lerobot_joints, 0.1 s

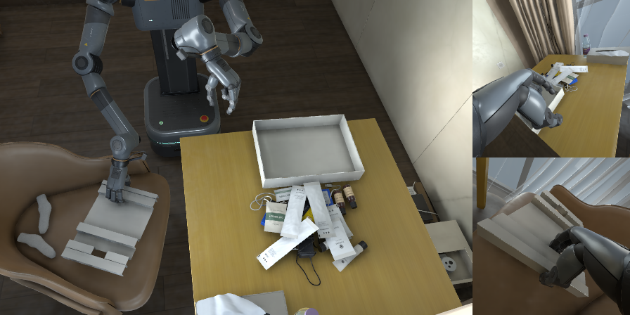R joints 39 33 -62 59 13 -48 84, 693 -260 494, 5 -3 -100, 91 -42 6, 49, tips 17 12 123, 26 77 125, 6 77 124, -15 77 121. L joints 71 28 -33 84 18 -111 90, 708 137 994, 31 -12 -94, -61 -79 -10, 29, tips 17 -15 123, 26 -77 124, 6 -44 75, -13 -40 66. Torso joints 449. Camera 1429 34 1820, -54 12 -84, 15 99 4
{"right_j1.pos": 39.4, "right_j2.pos": 33.1, "right_j3.pos": -62.2, "right_j4.pos": 58.6, "right_j5.pos": 12.5, "right_j6.pos": -48.4, "right_j7.pos": 83.7, "right_grip.pos": 51, "right_thumb_x.pos": 16.8, "right_thumb_y.pos": 11.8, "right_thumb_z.pos": 123.0, "right_index_x.pos": 26.2, "right_index_y.pos": 76.6, "right_index_z.pos": 124.5, "right_middle_x.pos": 5.6, "right_middle_y.pos": 77.1, "right_middle_z.pos": 124.4, "right_ring_x.pos": -15.3, "right_ring_y.pos": 77.4, "right_ring_z.pos": 121.0, "left_j1.pos": 70.6, "left_j2.pos": 27.9, "left_j3.pos": -33.1, "left_j4.pos": 84.4, "left_j5.pos": 17.9, "left_j6.pos": -110.7, "left_j7.pos": 90.4, "left_grip.pos": 31, "left_thumb_x.pos": 16.9, "left_thumb_y.pos": -14.6, "left_thumb_z.pos": 123.4, "left_index_x.pos": 26.3, "left_index_y.pos": -77.4, "left_index_z.pos": 124.5, "left_middle_x.pos": 5.6, "left_middle_y.pos": -43.7, "left_middle_z.pos": 74.9, "left_ring_x.pos": -13.1, "left_ring_y.pos": -40.3, "left_ring_z.pos": 66.3, "t1.pos": 449.1}

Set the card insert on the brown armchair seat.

{"right_j1.pos": 39.3, "right_j2.pos": 30.1, "right_j3.pos": -62.9, "right_j4.pos": 52.8, "right_j5.pos": 10.6, "right_j6.pos": -44.8, "right_j7.pos": 85.2, "right_grip.pos": 35, "right_thumb_x.pos": 17.4, "right_thumb_y.pos": 24.8, "right_thumb_z.pos": 121.6, "right_index_x.pos": 25.4, "right_index_y.pos": 68.7, "right_index_z.pos": 123.4, "right_middle_x.pos": 5.6, "right_middle_y.pos": 72.7, "right_middle_z.pos": 123.5, "right_ring_x.pos": -15.3, "right_ring_y.pos": 75.7, "right_ring_z.pos": 120.8, "left_j1.pos": 70.6, "left_j2.pos": 27.9, "left_j3.pos": -33.0, "left_j4.pos": 84.5, "left_j5.pos": 18.0, "left_j6.pos": -110.8, "left_j7.pos": 90.4, "left_grip.pos": 31, "left_thumb_x.pos": 17.1, "left_thumb_y.pos": -14.7, "left_thumb_z.pos": 123.4, "left_index_x.pos": 26.0, "left_index_y.pos": -77.5, "left_index_z.pos": 124.4, "left_middle_x.pos": 5.6, "left_middle_y.pos": -43.7, "left_middle_z.pos": 75.0, "left_ring_x.pos": -13.2, "left_ring_y.pos": -40.3, "left_ring_z.pos": 66.4, "t1.pos": 449.1}
